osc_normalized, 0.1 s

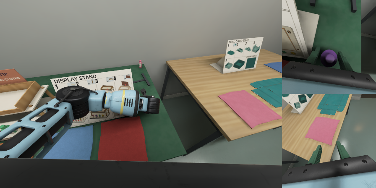R 350 -623 1039, 50 -51 -70, -72 -70 0, 48. L 533 -19 843, 57 12 -82, 20 -98 0, 58. Base. Camera 161 2 1372, 67 1 -74, 2 -100 0

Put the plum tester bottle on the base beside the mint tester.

[0.000, 0.000, 0.000, 0.000, 0.000, 0.000, 0.13, -0.009, -0.003, 0.000, 0.000, 0.000, 0.000, -0.05, 0.000, 0.000, 0.000]
